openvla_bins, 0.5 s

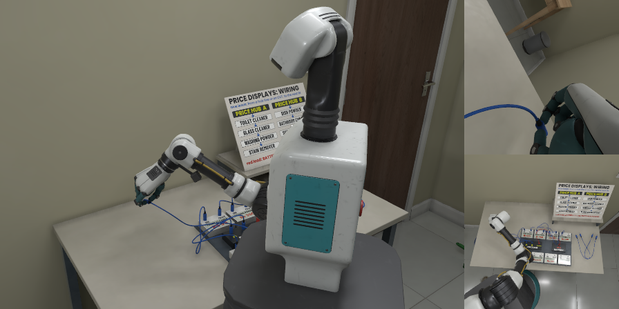R -271 153 1401, -30 70 65, -71 29 -64, 2, tips 18 34 106, 19 58 108, 7 45 63, -10 43 56, -22 42 51. Base. Camera 899, 2 -91 -42

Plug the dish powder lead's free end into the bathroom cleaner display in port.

150 130 130 108 189 155 2 128 128 128 128 128 128 128 128 128 128 128 128 128 128 128 128 128 128
